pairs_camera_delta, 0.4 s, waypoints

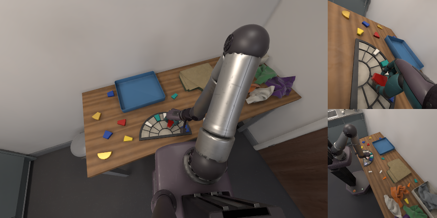R 42 89 823, -7 50 86, -89 -41 17, 18, tips 15 24 124, 15 70 125, 6 45 63, -10 43 56, -22 42 51. Base. Camera 803, 0 -49 -87

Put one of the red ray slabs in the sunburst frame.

position x=+1 y=+5 z=+6 grip=-15 thumb thumb_x=+1 thumb_y=+14 thumb_z=-3 index index_x=+2 index_y=-14 index_z=-3 middle middle_x=+0 middle_y=+0 middle_z=+0 ring ring_x=+0 ring_y=+0 ring_z=+0 little little_x=+1 little_y=+0 little_z=+0
